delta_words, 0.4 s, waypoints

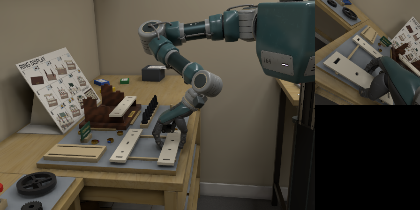R 25 441 976, -4 100 1, -99 -4 17, 45, tips 15 15 124, 24 75 126, 6 75 125, -10 41 66, -22 40 59. Base. Camera 478, -1 30 95, 100 4 0

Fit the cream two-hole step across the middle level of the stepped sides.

R left 2 up 7 away 2 close 17t501525495i499489498m499489497r500500495l501500497 B500500500
